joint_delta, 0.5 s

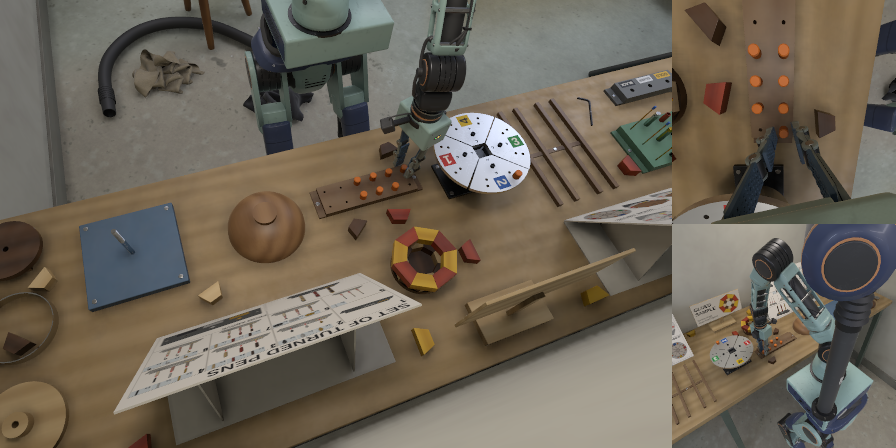R joints -39 33 -28 127 33 28 60, 398 91 863, 0 0 -100, -97 -26 0, 28. Torso joints 376. Base. Camera 855 -318 1662, -40 22 -89, 34 94 8

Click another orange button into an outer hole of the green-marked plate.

R500501501498501500501472 B500500500
